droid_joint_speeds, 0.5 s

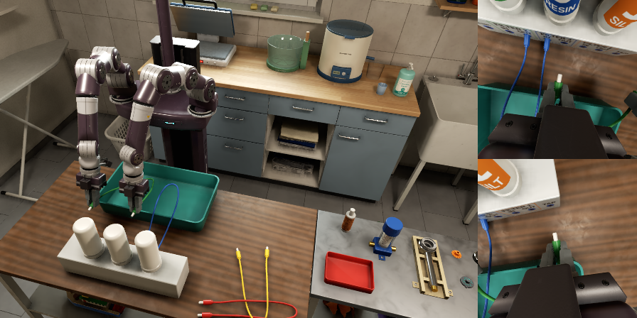R joints -13 39 29 78 -14 17 26, 559 -91 144, 30 0 -95, 0 -100 0, 14. L joints -14 48 8 91 -11 20 24, 552 84 155, 25 0 -97, 1 -100 0, 14. Torso joints 831. Base. Camera 1280 628 1148, -73 -16 -66, -24 97 3

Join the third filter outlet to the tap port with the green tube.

[0.01, 0.09, -0.03, -0.09, 0.03, 0.02, -0.04, 1.00, 0.03, 0.75, -0.12, -0.78, 0.09, 0.14, -0.12, 1.00, 0.000, 0.000, 0.000, 0.000]
